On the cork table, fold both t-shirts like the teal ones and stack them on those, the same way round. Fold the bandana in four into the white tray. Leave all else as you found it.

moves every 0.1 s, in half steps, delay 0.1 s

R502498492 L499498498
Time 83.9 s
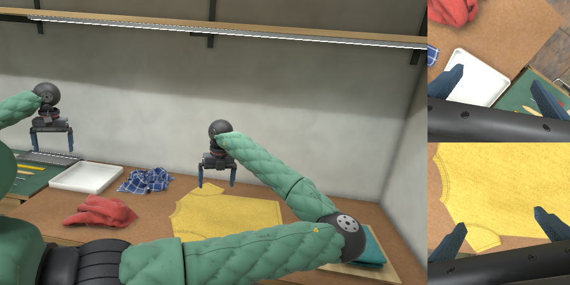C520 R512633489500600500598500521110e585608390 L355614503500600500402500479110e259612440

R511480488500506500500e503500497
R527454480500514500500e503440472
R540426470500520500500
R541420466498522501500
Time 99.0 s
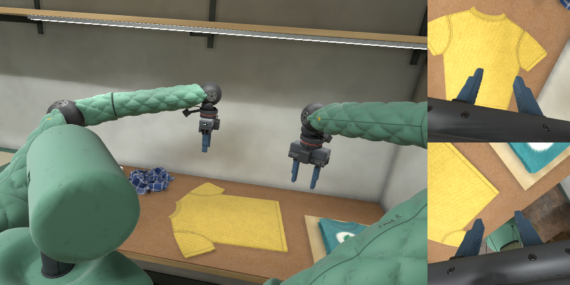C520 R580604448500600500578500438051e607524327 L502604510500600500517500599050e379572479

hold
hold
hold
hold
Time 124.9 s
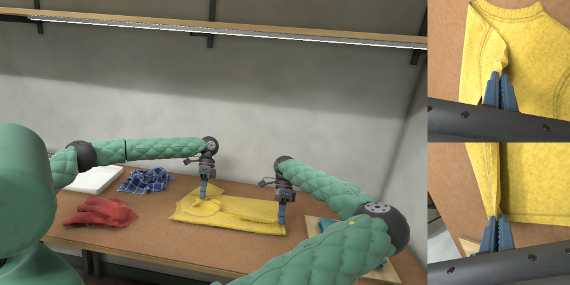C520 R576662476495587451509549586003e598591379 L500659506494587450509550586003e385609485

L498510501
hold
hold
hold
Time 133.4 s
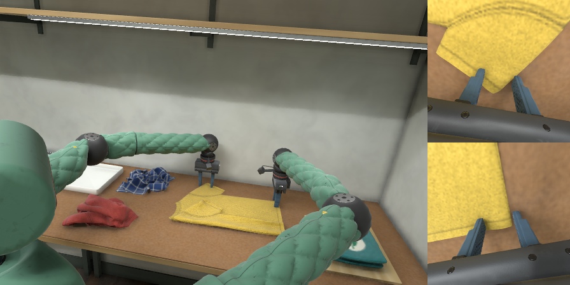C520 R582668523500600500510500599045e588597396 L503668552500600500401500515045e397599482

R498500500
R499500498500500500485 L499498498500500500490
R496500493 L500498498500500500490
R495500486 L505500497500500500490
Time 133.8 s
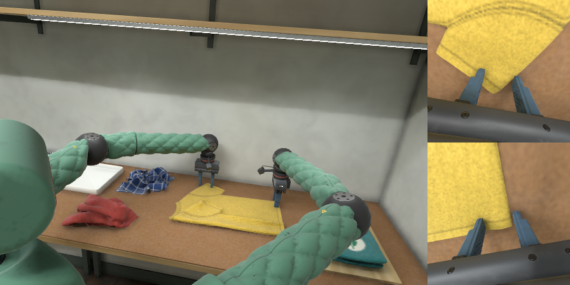C520 R582668523500600500510500599045e588596396 L503668552500600500401500515045e397599482

R496500489502500500497 L503500497500500500493
R497500495
hold
hold
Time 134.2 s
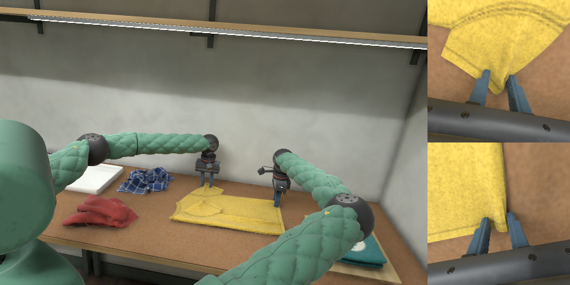C520 R581668521500600500510500599028e589596395 L504669552501600500401501515028e397600482

hold
hold
R496500493500500500490 L502498499500500500490
R497500487500500500490 L505498497500500500490
R496500489500500500490 L503500497500500500490
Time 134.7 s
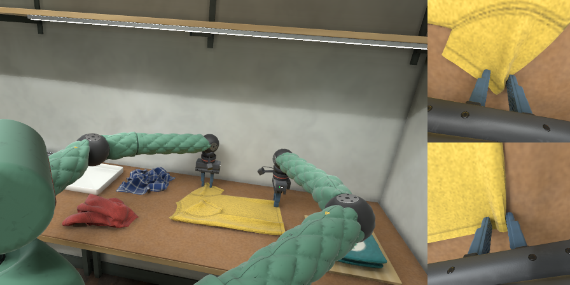C520 R581668521500600500510500599018e590596394 L505669552501600500401501515019e398600482

L499500498500500502497
hold
hold
hold
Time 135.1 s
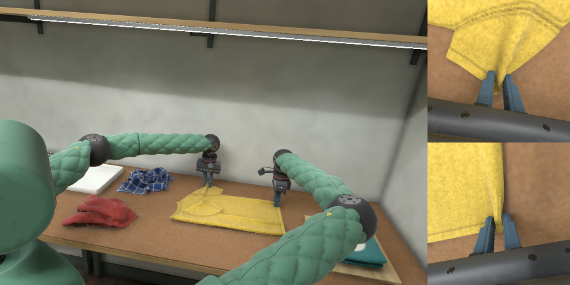C520 R581668520500600500511500599015e590596393 L505669552500600500401500515015e399600481

hold
R496500493500500500493 L501500496500500500492
R495500486500500500493 L503500497500500500492
R496500489500500500493 L501500496500500500495
L500500498
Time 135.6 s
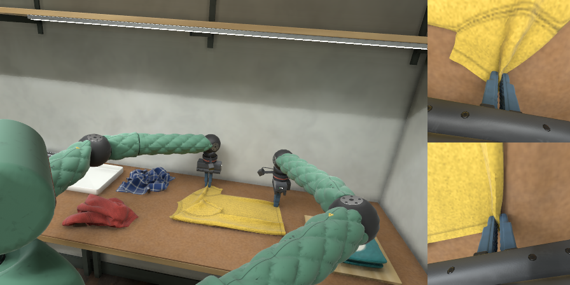C520 R581668519500600500510500599006e591596392 L506669551500600500401500515003e399600481

hold
hold
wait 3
R499492496 L496476491502500500500
R497484493500500498500 L496452483
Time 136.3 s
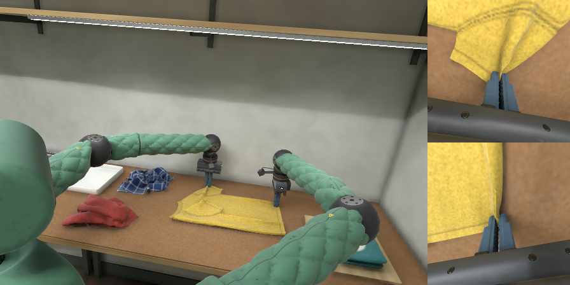C520 R581668519500600500511500599004e591596392 L506669552500600500401500515003e400600481

R498478491502500499500 L495440476504500499500e501474496
R496476491504500499500e495496505 L494442472504500499500
R496476491506500499500 L495444468506500499500
R496478491506500499500 L493450468506500499500
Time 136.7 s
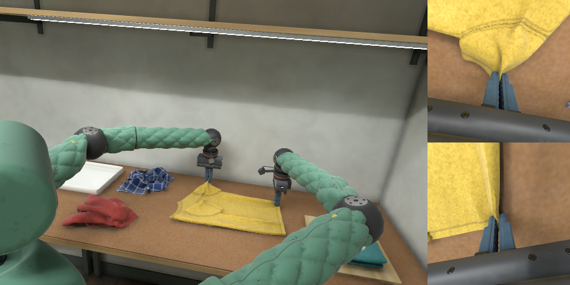C520 R581666517500600501511499599004e592594390 L506659547500600503401500515003e395592481

R498482489508500500500 L494452464507500497500
R498482489509500498500 L495454462509500498500
R496482489511500498500 L494458457511500498500
R495482488513500499500 L495460454513500499500e489472495
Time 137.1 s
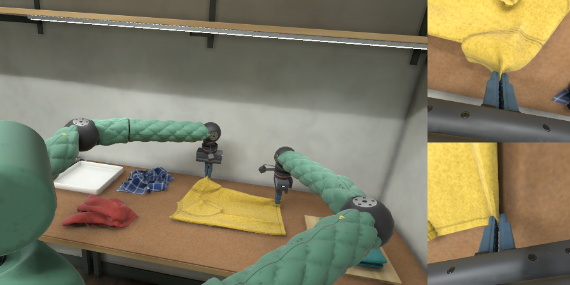C520 R581662515501600507511493599004e595592385 L505649540501600508401500515003e389585481

R497484487513500499500 L493464453513500499500e491474496
R497484487513500499500 L493466451513500499500e491476496
R497488485513500499500 L493474449513500499500e491476494
R495488486513500499500 L494476447515500499500e491478494
